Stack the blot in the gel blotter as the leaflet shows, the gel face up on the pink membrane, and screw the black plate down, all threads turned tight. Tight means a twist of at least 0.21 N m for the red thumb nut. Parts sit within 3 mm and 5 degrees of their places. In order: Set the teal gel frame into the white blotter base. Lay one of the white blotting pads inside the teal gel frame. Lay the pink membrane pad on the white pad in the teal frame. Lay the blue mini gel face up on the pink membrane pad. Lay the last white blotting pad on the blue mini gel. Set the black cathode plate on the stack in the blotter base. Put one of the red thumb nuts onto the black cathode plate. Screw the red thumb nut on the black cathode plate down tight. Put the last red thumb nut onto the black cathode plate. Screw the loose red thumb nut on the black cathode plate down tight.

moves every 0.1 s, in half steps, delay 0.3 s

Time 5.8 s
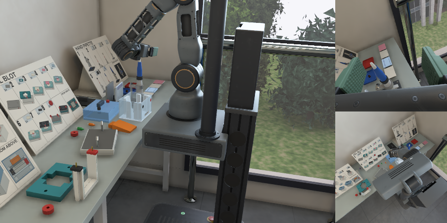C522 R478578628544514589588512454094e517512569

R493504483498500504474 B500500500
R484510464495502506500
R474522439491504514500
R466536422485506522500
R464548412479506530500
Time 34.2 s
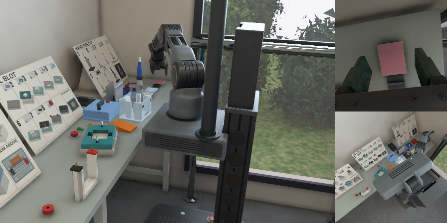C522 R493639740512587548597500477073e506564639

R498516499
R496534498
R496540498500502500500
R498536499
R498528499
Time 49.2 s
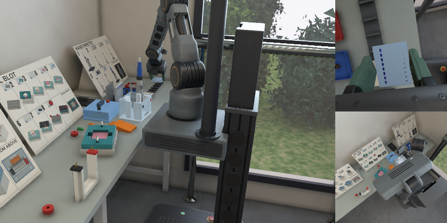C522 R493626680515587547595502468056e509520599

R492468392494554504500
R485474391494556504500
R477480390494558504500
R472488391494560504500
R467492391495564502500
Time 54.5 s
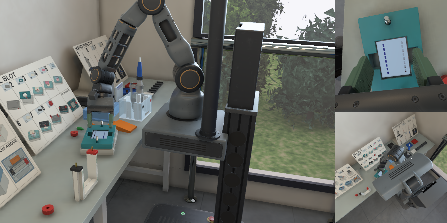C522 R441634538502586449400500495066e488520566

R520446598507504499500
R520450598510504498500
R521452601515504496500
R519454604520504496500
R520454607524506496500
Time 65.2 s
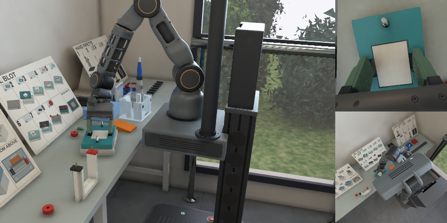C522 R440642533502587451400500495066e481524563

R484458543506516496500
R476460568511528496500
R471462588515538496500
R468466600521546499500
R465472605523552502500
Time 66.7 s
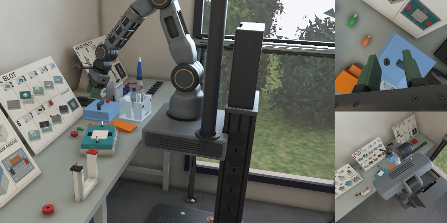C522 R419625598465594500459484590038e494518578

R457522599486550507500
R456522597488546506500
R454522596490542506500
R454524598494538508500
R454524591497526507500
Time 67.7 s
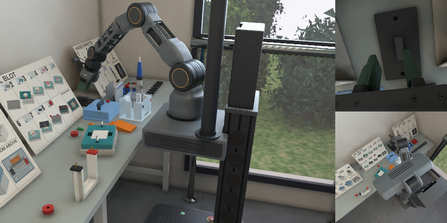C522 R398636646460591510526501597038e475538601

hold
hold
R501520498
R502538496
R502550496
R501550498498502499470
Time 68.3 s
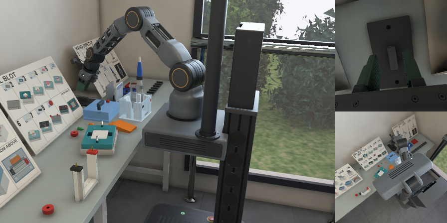C522 R396638650459591511526500596038e473542604

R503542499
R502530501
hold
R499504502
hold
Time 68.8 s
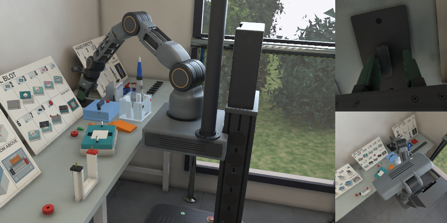C522 R396650649460591511527501596039e469548606

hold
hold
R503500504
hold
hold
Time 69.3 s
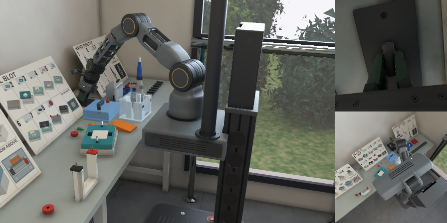C522 R396651648460591510527501596016e469549606

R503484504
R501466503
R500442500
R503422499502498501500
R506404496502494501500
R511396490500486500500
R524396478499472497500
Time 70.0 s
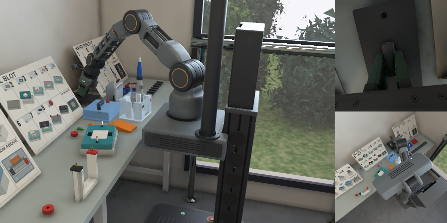C522 R396643649460591511527500596016e471545605

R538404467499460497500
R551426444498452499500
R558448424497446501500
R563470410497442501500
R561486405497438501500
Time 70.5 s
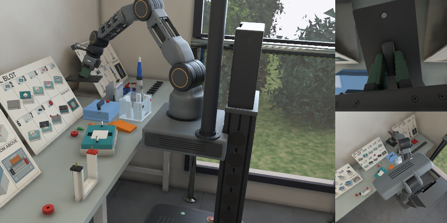C522 R403616643459591501503500600016e482531598

R557498399496436503500
R554504395498434504500
R555508393499434502500
R553512394500434500500
R547516396503434499500
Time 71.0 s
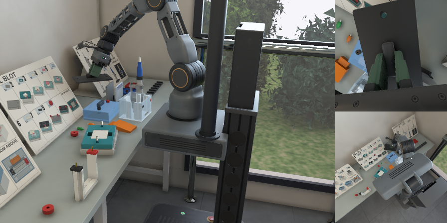C522 R419611618463590477450501586016e494520588

R544518394503436499500
R542518394503438499500
R541520395503442499500
R537522394501446498500
R533524394498452499500
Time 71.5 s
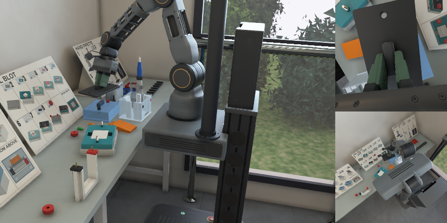C522 R432614590482591462409500542016e500516579

R531526393498460499500
R528528396498470499500
R521528399497484501500
R515528408
R510524432
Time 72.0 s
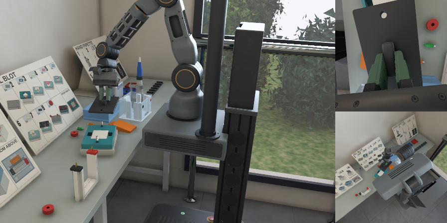C522 R441621561500591459400500500016e501515572

R507520457498500499500
R503510479
R501504494
hold
hold
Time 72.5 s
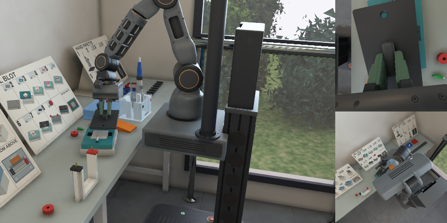C522 R444627543502591458400500495016e498516567

R493500483
R485504466
R480510457
R482516458497500501500
R488518474
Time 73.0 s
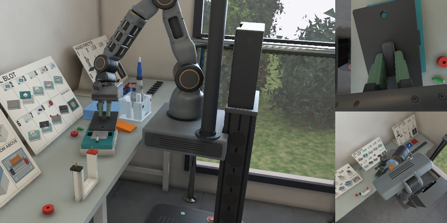C522 R443628539502591458400500495016e496517565

R495520491
R500522500
R500526500
R499534502
R499544502
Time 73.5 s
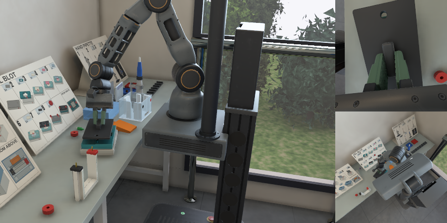C522 R440633533502590457400500495016e490519563

hold
R496502500500500500500
hold
R496502498
R502502501
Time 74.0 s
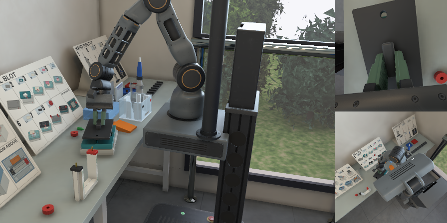C522 R440633533501590457400499495016e489519562

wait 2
R500496500
R502488501
R502480501
R500478500
R500484500
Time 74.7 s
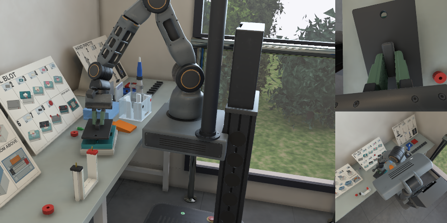C522 R439633533501590457400499495016e490519563

R500492500
hold
R499498502
hold
R504490500
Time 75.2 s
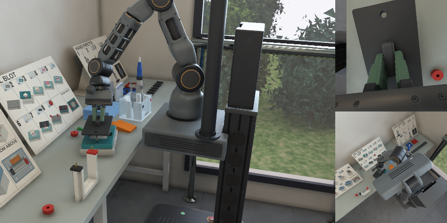C522 R440629533501590457400499495016e492518563

R511476496
R528466487501500498500
R553464477500498496500
R569482471
R574506471500500500500
R559522479
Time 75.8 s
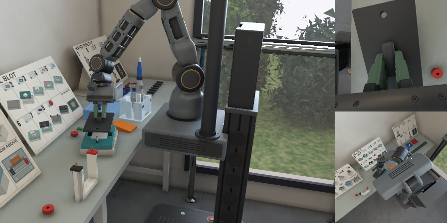C522 R442625532502590457400500495016e498516563

R536526489
R516520494500500500500
hold
hold
hold
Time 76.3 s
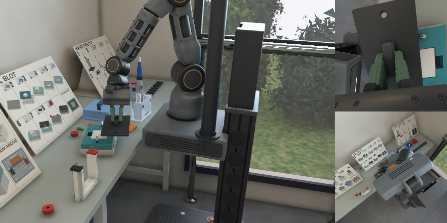C522 R458626526503591458400500495016e507514562

R497498501
R486500507
R474502512
R465504517
R463502518
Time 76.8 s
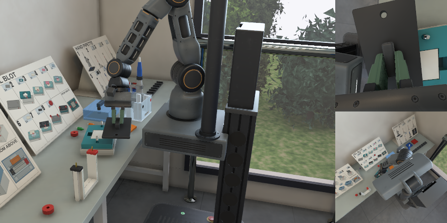C522 R459628526502591458400500495016e506514562

R463502518
R463504518499502502500
R463504518
R463504518
R468506516
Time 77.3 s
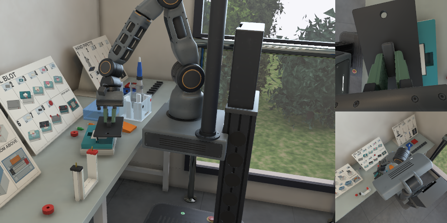C522 R450629530503591458400501495016e499515562

R475510510
R487506505
hold
R501498503
hold
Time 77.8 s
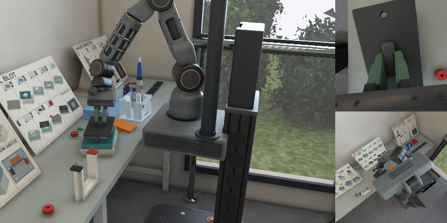C522 R441631534502590457400500496016e492518563

hold
R500504500
R500508500
R500510500
R500510500
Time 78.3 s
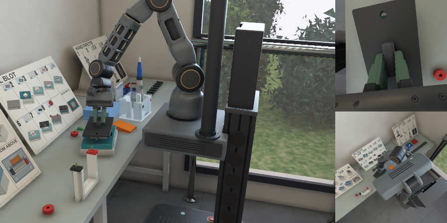C522 R440631534502590457400500496016e491518563

R500510500
R500498500
hold
hold
hold
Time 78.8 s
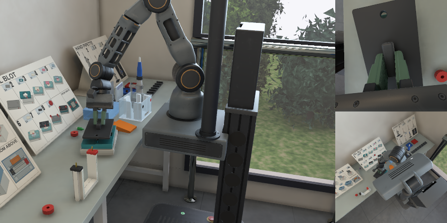C522 R440633534501590457400500496016e490519563

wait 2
R502490501
R502482501
R500480500
R500484500
R500490500
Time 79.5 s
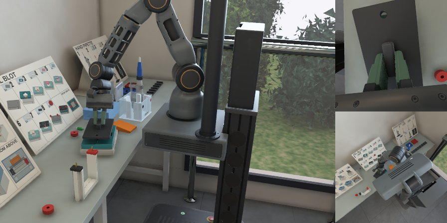C522 R440633534502590457400500496016e490519563

hold
R500498500
hold
R501496498
R504482491
R509468480
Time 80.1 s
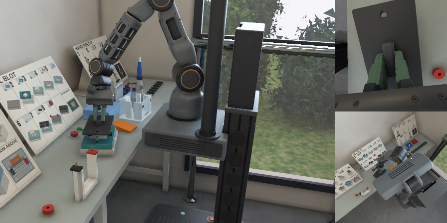C522 R440629534502590457400500496016e493518563

R519472456500498500500
R525486434
R520506443
R514520467
R506518487
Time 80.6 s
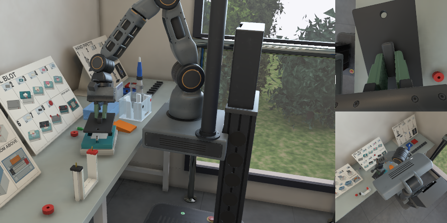C522 R443624527502591458400500495016e498516562

hold
R500498500
hold
R499498502
R496500513
R491504524
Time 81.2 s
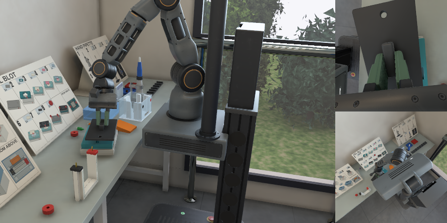C522 R446627520502591458400500495016e497517559

R487506532
R485506535
R486504538
R486506538
R490510531499500502500
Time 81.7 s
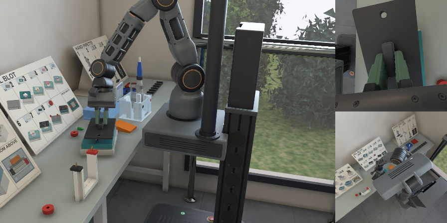C522 R443629525502590457400500495016e495517560

R491512523
R497506512
R498500504
hold
hold
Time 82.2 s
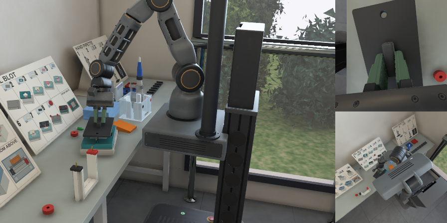C522 R440631533501590457400499495016e492518563

R500502500
R500506500
R500510500
R500510500
R502510501
R500498500
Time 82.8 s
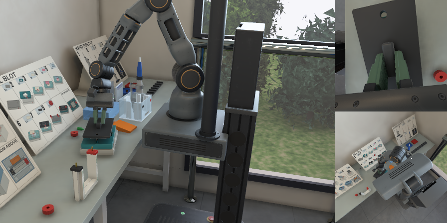C522 R440632533501590457400499495016e491519563

hold
hold
hold
hold
hold
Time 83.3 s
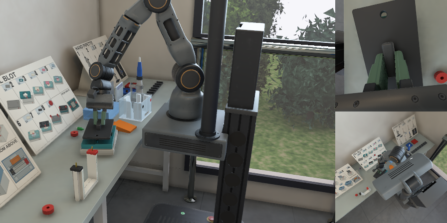C522 R440633533501590457400499495016e490519563

R501492503
R501484503
R500482500
R500484500
R500490500
hold
R500498500
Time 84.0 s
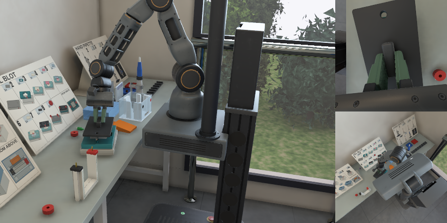C522 R440630533501590457400499495016e492518563

hold
R502496501
R505484503501500498500
R512472508
R529474518501500498500
R543486525501500498500
R537504520
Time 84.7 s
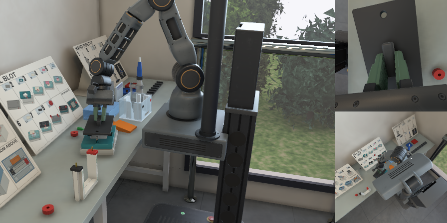C522 R441628534502590457400500495016e494517563

R522516510
R508514506
hold
hold
hold
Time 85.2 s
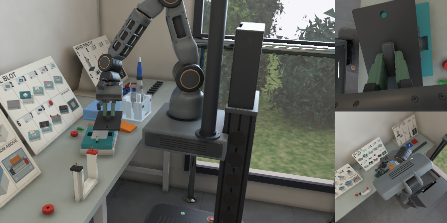C522 R449627538503591458400501495016e501515565

R488502492
R476504486499500502500
R468508483
R467508482499502502500
R472510484
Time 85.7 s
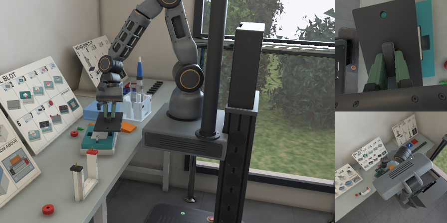C522 R448628538503591458400501495016e500515565

R478512490
R489508495
hold
R500498500
hold
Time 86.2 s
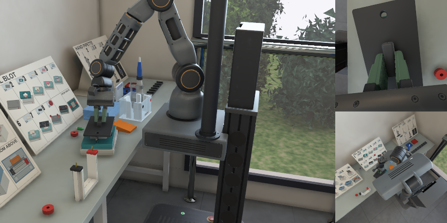C522 R441631534501591458400500496016e492518563

hold
R501504503
R499508502
R500510500
R500508500
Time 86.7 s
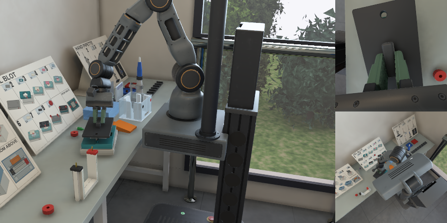C522 R440631533501591458400499496016e491518563

R500498500
hold
R500498500
hold
hold
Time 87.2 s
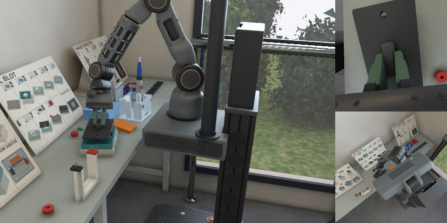C522 R440633533501590457400500496016e490519563

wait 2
R500492500
R502484501
R502482501
R500484500
hold
R500496500
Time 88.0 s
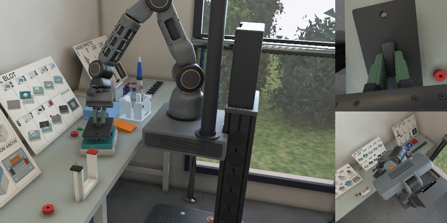C522 R440631533501591458400499496016e491518563

hold
hold
R508480502498500499500
R514468502498498499500
R521484501
R524508500
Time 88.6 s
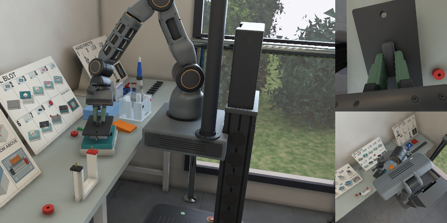C522 R440629533502590457400500496016e493518563

R515510501
hold
hold
hold
R488506501
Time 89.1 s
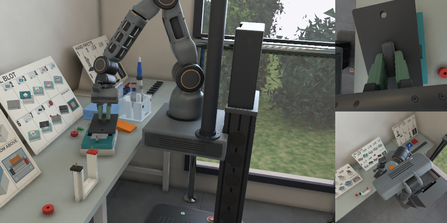C522 R445627534502590457400500495016e497516564

R478512500
R476516500
R483516499
R491510500
hold
hold
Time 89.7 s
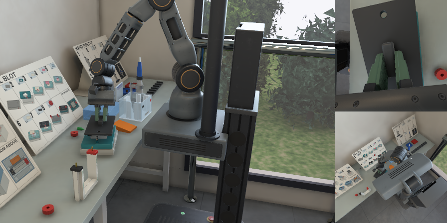C522 R441630534502590457400500495016e493518563

hold
R500502500
R500506500
R500508500
R500508500
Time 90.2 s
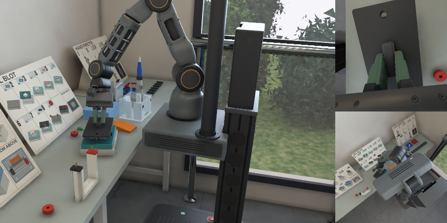C522 R440632534502590457400500495016e491519563

R500510500
R500498500
hold
hold
hold
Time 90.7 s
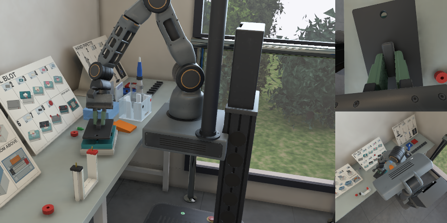C522 R440633534502590457400500495016e489519563

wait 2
R501492503
R501484503
R500482500
R500484500
R500490500
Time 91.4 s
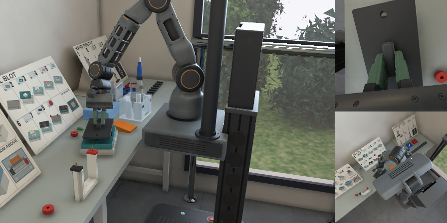C522 R440632534502590457400500495016e490519563

hold
hold
R503486504
R508474511
R518468528499502502500
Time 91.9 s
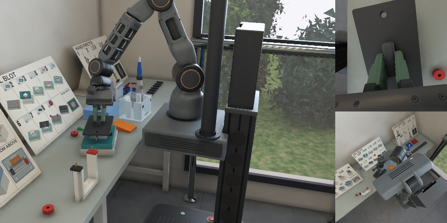C522 R440630534502590457400500495016e492518563

R528470544
R532488553
R533510551503500499500
R521522534
R513522519503498499500
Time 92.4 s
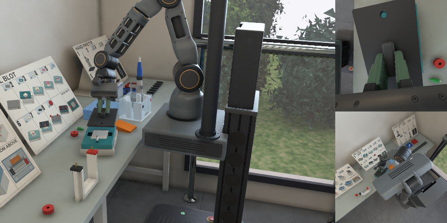C522 R445623541501590456400499496016e500515566

R505512509
hold
hold
hold
R491502487
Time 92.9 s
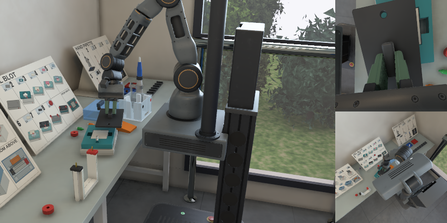C522 R449627548501591458400499495016e501515568

R484504473
R479504466498502499500
R479502466
R477502465
R477504465
R482508469
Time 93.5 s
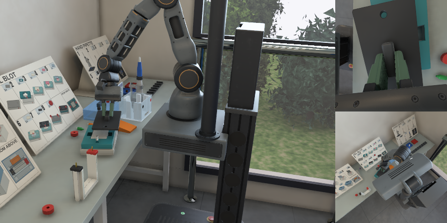C522 R446628543502591458400500496016e498516566

R484510477
R491506487497500501500
R497502496
hold
hold
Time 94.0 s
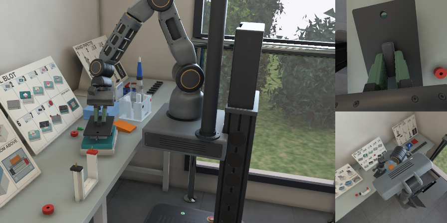C522 R440631534502591458400500496016e492518563

hold
R502502501
R500508500
R500510500
R500510500
R502510501
